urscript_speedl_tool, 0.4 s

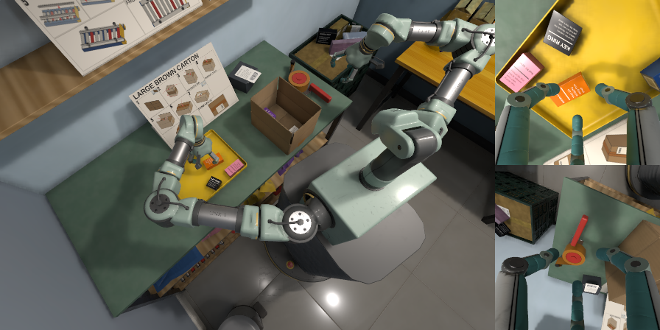R 356 732 743, -19 94 29, -84 0 -54, 65, tips 0 -40 147, 35 20 147, -35 20 146. L -220 882 426, 0 100 0, -85 0 -53, 63, tips 0 40 147, 34 -20 147, -34 -20 147. Base. Camera 1782, -4 91 40, 100 5 0

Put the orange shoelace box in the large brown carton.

speedl(in_tool([0.000, 0.000, 0.000, 0.00, 0.00, 0.00]), a=5) # right
rq_move(138) # right
set_thumb([0.000, 0.000, 0.000]) # right
set_index([0.000, 0.000, 0.000]) # right
set_middle([0.000, 0.000, 0.000]) # right
speedl(in_tool([-0.002, -0.006, 0.036, 0.00, 0.00, 0.00]), a=5) # left
rq_move(142) # left
set_thumb([0.000, 0.000, 0.000]) # left
set_index([0.000, 0.000, 0.000]) # left
set_middle([0.000, 0.000, 0.000]) # left
set_base([0.000, 0.000, 0.000])
